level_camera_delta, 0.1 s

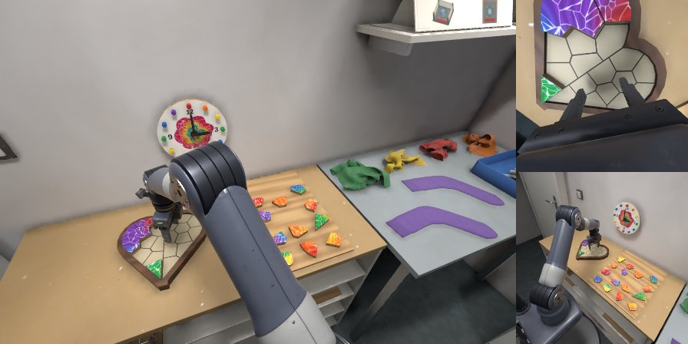R -289 640 485, -9 100 0, 3 0 100, 65. Base. Camera 709, 0 63 78, 100 0 0

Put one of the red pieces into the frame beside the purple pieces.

R564499495500473493500 B500500500
